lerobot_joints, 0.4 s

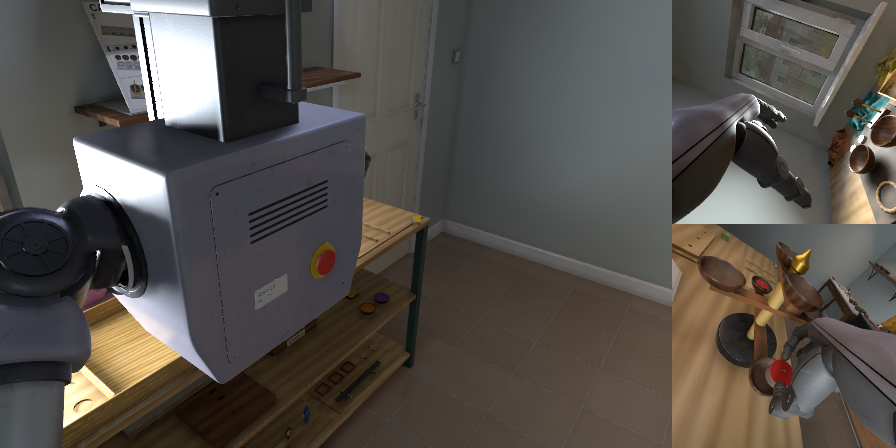R joints 37 5 50 -32 -102 110, 542 -431 152, -2 -3 -100, -45 -89 4, 19, tips 16 22 109, 23 68 110, 5 45 65, -12 42 57, -28 40 52. L joints -51 28 135 -74 -40 68, 315 365 309, 59 53 -61, -77 13 -62, 96, tips 15 12 123, 26 -105 124, 5 -106 125, -16 -106 122, -40 -102 103. Torso joints 561. Base. Camera -428 350 851, 56 -70 -44, -78 -63 1
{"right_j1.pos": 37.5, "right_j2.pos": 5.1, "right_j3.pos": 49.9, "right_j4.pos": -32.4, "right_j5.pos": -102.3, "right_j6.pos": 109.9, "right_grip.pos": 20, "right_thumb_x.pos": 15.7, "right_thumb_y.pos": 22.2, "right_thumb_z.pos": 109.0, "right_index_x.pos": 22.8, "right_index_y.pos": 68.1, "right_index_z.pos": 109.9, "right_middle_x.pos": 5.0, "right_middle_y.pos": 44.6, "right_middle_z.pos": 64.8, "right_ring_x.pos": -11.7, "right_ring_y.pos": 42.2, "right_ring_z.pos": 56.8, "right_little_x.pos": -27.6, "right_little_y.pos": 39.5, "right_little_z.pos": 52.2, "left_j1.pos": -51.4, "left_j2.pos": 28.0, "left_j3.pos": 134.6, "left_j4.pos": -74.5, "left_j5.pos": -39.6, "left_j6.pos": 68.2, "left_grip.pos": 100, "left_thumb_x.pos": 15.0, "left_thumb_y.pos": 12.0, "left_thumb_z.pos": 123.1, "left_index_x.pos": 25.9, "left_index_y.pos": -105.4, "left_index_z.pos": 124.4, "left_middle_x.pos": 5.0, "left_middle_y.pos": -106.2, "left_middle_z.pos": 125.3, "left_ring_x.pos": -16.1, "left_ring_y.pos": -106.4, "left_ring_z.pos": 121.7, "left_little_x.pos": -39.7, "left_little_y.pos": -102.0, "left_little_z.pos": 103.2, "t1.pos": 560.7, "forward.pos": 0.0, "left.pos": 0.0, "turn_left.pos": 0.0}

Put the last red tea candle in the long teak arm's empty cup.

{"right_j1.pos": 37.2, "right_j2.pos": 6.0, "right_j3.pos": 48.7, "right_j4.pos": -31.2, "right_j5.pos": -101.4, "right_j6.pos": 111.5, "right_grip.pos": 4, "right_thumb_x.pos": 17.2, "right_thumb_y.pos": 26.3, "right_thumb_z.pos": 107.6, "right_index_x.pos": 22.9, "right_index_y.pos": 63.8, "right_index_z.pos": 108.6, "right_middle_x.pos": 5.0, "right_middle_y.pos": 43.9, "right_middle_z.pos": 65.4, "right_ring_x.pos": -11.6, "right_ring_y.pos": 42.2, "right_ring_z.pos": 56.7, "right_little_x.pos": -27.3, "right_little_y.pos": 39.1, "right_little_z.pos": 52.6, "left_j1.pos": -51.4, "left_j2.pos": 28.0, "left_j3.pos": 134.6, "left_j4.pos": -74.5, "left_j5.pos": -39.7, "left_j6.pos": 68.2, "left_grip.pos": 100, "left_thumb_x.pos": 15.0, "left_thumb_y.pos": 11.9, "left_thumb_z.pos": 123.1, "left_index_x.pos": 25.9, "left_index_y.pos": -105.4, "left_index_z.pos": 124.4, "left_middle_x.pos": 5.0, "left_middle_y.pos": -106.2, "left_middle_z.pos": 125.3, "left_ring_x.pos": -16.1, "left_ring_y.pos": -106.3, "left_ring_z.pos": 121.7, "left_little_x.pos": -39.7, "left_little_y.pos": -102.0, "left_little_z.pos": 103.2, "t1.pos": 560.7, "forward.pos": 0.0, "left.pos": -0.2, "turn_left.pos": 0.0}
